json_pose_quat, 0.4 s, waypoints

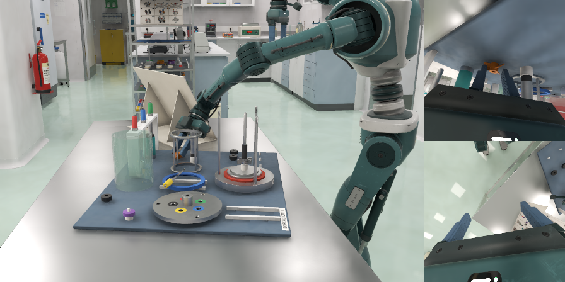R 407 -88 378, 0 0 -100, 0 100 0, 110. L 567 391 33, 19 62 -77, -96 29 0, 32. Base. Camera -219 1592 474, 46 -84 -27, -88 -48 0
{"right": {"position": [0.407, -0.088, 0.378], "rotation": [0.000, 0.001, 1.000, 0.000], "gripper": 0.110}, "left": {"position": [0.567, 0.391, 0.033], "rotation": [0.275, -0.560, 0.754, 0.205], "gripper": 0.032}, "base": [0.000, 0.000, 0.000]}

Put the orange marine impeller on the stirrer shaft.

{"left": {"gripper": 0.000}}
